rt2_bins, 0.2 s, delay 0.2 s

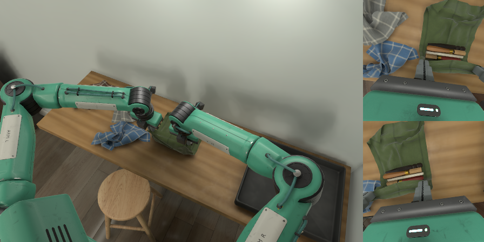R 603 14 104, 18 -1 -98, 1 -100 1, 2. L 596 171 104, 18 0 -98, 0 -100 0, 3. Base. Camera 133 -191 927, 53 26 -80, 44 -90 0

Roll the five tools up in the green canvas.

0 112 129 122 127 117 128 248 112 128 121 127 117 128 247 128 128 128
